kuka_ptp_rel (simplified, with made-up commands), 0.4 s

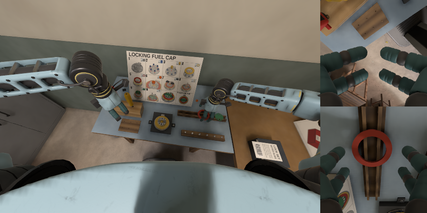R joints 79 62 -107 110 -105 66 59, 413 -264 54, 0 0 -100, -99 13 0, 81, tips 18 -49 131, 19 49 132, -19 49 131, -19 -48 131. L joints 102 62 -101 137 -87 86 -61, 334 179 226, 0 0 -100, -71 -71 0, 15, tips 19 16 109, 19 -16 109, -19 -15 109, -19 16 109. Torso joints 752. Base. Head 0 60. Camera 120 -1 635, 50 0 -87, 0 -100 0

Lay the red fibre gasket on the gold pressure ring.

R: PTP_REL {A1 -0.58, A2 -0.14, A3 -0.05, A4 -0.49, A5 -0.21, A6 -0.54, A7 -0.22}
R: GRIP(81.8)
L: PTP_REL {A1 0.01, A2 -0.04, A3 0.01, A4 0.04, A5 0.01, A6 0.01, A7 0.08}
